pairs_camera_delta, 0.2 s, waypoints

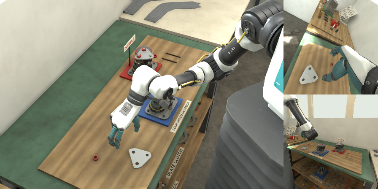R -53 145 1146, -2 72 70, -71 48 -51, 82, tips 15 -2 124, 24 95 125, 6 96 126, -10 40 66, -21 39 60. Camera 1074, 1 -71 -70

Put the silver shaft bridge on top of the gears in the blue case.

position x=+6 y=+7 z=+9 rotation rx=-0.1 ry=+2.5 rz=+2.4 grip=-1 index index_x=+0 index_y=+0 index_z=+0 middle middle_x=+0 middle_y=+0 middle_z=+0 ring ring_x=+0 ring_y=+0 ring_z=+0 little little_x=+0 little_y=+0 little_z=-1
